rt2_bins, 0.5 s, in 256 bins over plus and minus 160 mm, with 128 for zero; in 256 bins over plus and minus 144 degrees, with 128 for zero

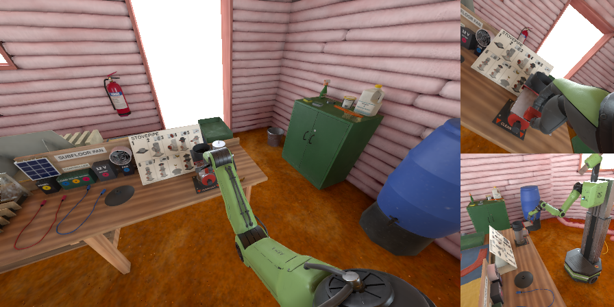R 671 -187 237, 23 -2 -97, 97 -7 23, 11, tips 14 33 124, 23 58 125, 5 59 125, -10 44 56. Base. Head -26 36. Camera 129 -38 732, 73 -35 -59, -43 -90 0

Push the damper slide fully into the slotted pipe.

0 162 126 128 128 128 128 255 128 128 128 128 128 128 128 128 128 128 128 128 128 128 128 128 128
